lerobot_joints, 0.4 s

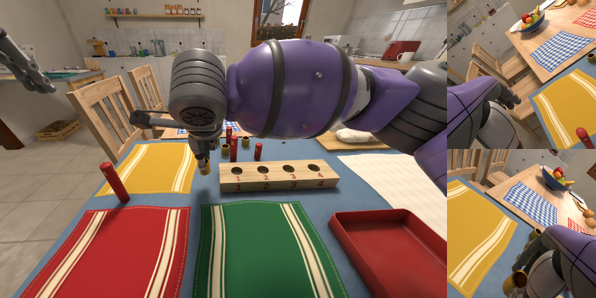R joints 141 20 -87 110 -115 92 -91, 537 32 87, 0 0 -100, 100 1 0, 22, tips 15 26 124, 25 62 126, 6 65 125, -10 42 56. L joints 155 69 -67 109 90 -102 40, 486 302 267, 0 0 -100, -100 0 0, 96, tips 15 12 123, 21 -106 124, 4 -106 125, -13 -107 122. Torso joints 197. Base. Camera 236 -4 332, 82 -4 -57, -5 -100 0
{"right_j1.pos": 140.9, "right_j2.pos": 19.9, "right_j3.pos": -87.1, "right_j4.pos": 110.3, "right_j5.pos": -115.1, "right_j6.pos": 92.4, "right_j7.pos": -91.3, "right_grip.pos": 23, "right_thumb_x.pos": 14.6, "right_thumb_y.pos": 26.3, "right_thumb_z.pos": 124.2, "right_index_x.pos": 24.6, "right_index_y.pos": 62.3, "right_index_z.pos": 126.2, "right_middle_x.pos": 6.1, "right_middle_y.pos": 64.8, "right_middle_z.pos": 125.3, "right_ring_x.pos": -10.3, "right_ring_y.pos": 42.3, "right_ring_z.pos": 56.2, "left_j1.pos": 154.8, "left_j2.pos": 68.9, "left_j3.pos": -67.1, "left_j4.pos": 109.4, "left_j5.pos": 89.8, "left_j6.pos": -102.4, "left_j7.pos": 39.7, "left_grip.pos": 100, "left_thumb_x.pos": 15.1, "left_thumb_y.pos": 12.0, "left_thumb_z.pos": 123.1, "left_index_x.pos": 21.1, "left_index_y.pos": -105.7, "left_index_z.pos": 124.2, "left_middle_x.pos": 4.0, "left_middle_y.pos": -106.2, "left_middle_z.pos": 125.3, "left_ring_x.pos": -12.5, "left_ring_y.pos": -106.9, "left_ring_z.pos": 121.5, "t1.pos": 196.9, "forward.pos": 0.0, "left.pos": 0.0, "turn_left.pos": 0.0}

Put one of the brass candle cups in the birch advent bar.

{"right_j1.pos": 140.9, "right_j2.pos": 29.7, "right_j3.pos": -86.2, "right_j4.pos": 113.9, "right_j5.pos": -114.3, "right_j6.pos": 90.4, "right_j7.pos": -97.2, "right_grip.pos": 8, "right_thumb_x.pos": 16.0, "right_thumb_y.pos": 40.5, "right_thumb_z.pos": 121.2, "right_index_x.pos": 22.9, "right_index_y.pos": 53.8, "right_index_z.pos": 123.7, "right_middle_x.pos": 6.0, "right_middle_y.pos": 59.3, "right_middle_z.pos": 123.3, "right_ring_x.pos": -10.2, "right_ring_y.pos": 42.4, "right_ring_z.pos": 56.1, "left_j1.pos": 154.8, "left_j2.pos": 68.9, "left_j3.pos": -67.1, "left_j4.pos": 109.4, "left_j5.pos": 89.8, "left_j6.pos": -102.4, "left_j7.pos": 39.7, "left_grip.pos": 100, "left_thumb_x.pos": 15.1, "left_thumb_y.pos": 12.0, "left_thumb_z.pos": 123.1, "left_index_x.pos": 21.1, "left_index_y.pos": -105.7, "left_index_z.pos": 124.2, "left_middle_x.pos": 4.0, "left_middle_y.pos": -106.2, "left_middle_z.pos": 125.3, "left_ring_x.pos": -12.5, "left_ring_y.pos": -106.9, "left_ring_z.pos": 121.5, "t1.pos": 196.9, "forward.pos": -0.2, "left.pos": 0.0, "turn_left.pos": 0.0}
